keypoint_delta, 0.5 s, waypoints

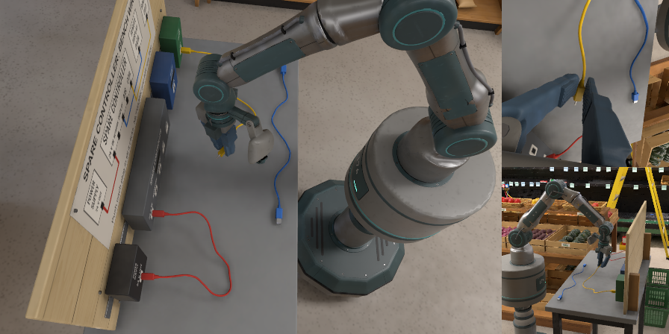R 15 868 456, 15 98 -10, 80 -18 -57, 13. Base. Camera 1801, 8 90 42, 100 -8 0

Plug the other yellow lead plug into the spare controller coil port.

R456491545496499489458504489 B500500500
